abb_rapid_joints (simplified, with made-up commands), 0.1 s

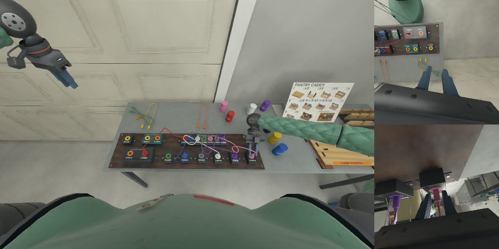R joints 51 64 -89 106 98 -99 -137, 447 -404 69, -76 1 -65, -1 -100 0, 27. L joints 96 84 -85 126 -83 98 -154, 560 469 497, 0 0 -100, 28 96 0, 27. Torso joints 868. Base. Head 0 54. Camera 134 1 817, 58 0 -81, 0 -100 0
T_ROB_R: MoveAbsJ [51.4,63.8,-89.0,105.7,97.7,-98.6,-137.3], v10, fine, tool0;
T_ROB_R: g_MoveTo 27.0;
T_ROB_L: MoveAbsJ [96.5,84.0,-85.4,126.2,-83.1,98.0,-153.6], v10, fine, tool0;
T_ROB_L: g_MoveTo 26.5;
Set_torso [868.3];
Set_base [0.0,0.0,0.0];
Set_head [0.1,54.1];

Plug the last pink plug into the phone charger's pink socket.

T_ROB_R: MoveAbsJ [51.4,63.7,-89.1,105.5,97.8,-98.7,-137.4], v10, fine, tool0;
T_ROB_L: MoveAbsJ [96.4,84.0,-85.4,126.1,-83.2,98.0,-153.6], v10, fine, tool0;
Set_base [0.0,0.1,0.0];
Set_head [0.0,54.0];
